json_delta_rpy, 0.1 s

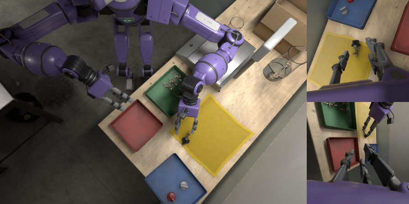R 558 20 223, 32 67 -67, 72 29 63, 27. L 653 309 94, 59 1 -80, -23 -96 -18, 60. Camera 797 141 1029, -28 1 -96, -1 100 1

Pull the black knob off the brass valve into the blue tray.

{"right": {"position": {"x": 7.8, "y": 9.0, "z": -0.5}, "rotation": {"roll": -0.2, "pitch": 0.9, "yaw": -3.3}}, "left": {"position": {"x": 6.8, "y": 2.4, "z": -1.9}, "rotation": {"roll": -1.3, "pitch": 3.6, "yaw": 0.8}}}
